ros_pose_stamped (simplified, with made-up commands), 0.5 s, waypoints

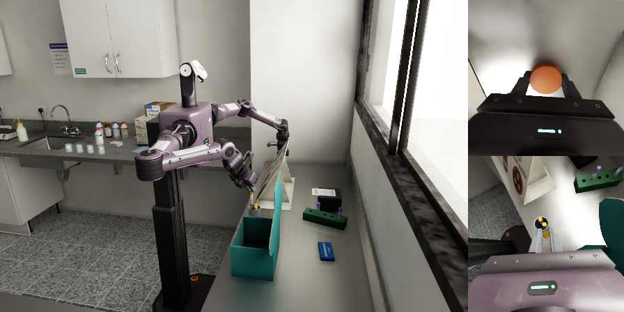R 382 -171 211, 23 55 -80, 92 -40 -1, 14. L 436 610 18, 0 0 -100, 5 100 0, 61. Base. Camera 637 -1452 837, -23 91 -34, 97 24 -3
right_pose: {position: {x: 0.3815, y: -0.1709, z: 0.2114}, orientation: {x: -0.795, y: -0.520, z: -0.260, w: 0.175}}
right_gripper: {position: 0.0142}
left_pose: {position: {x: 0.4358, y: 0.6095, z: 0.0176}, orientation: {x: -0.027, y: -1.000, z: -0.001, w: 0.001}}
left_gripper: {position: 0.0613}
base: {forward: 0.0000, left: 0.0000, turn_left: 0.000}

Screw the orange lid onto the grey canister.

right_pose: {position: {x: 0.3719, y: -0.1143, z: 0.1684}, orientation: {x: -0.796, y: -0.517, z: -0.262, w: 0.173}}
right_gripper: {position: 0.0002}
left_pose: {position: {x: 0.4361, y: 0.6104, z: 0.0170}, orientation: {x: -0.030, y: -1.000, z: 0.001, w: 0.001}}
left_gripper: {position: 0.0517}
base: {forward: 0.0000, left: -0.0003, turn_left: 0.000}
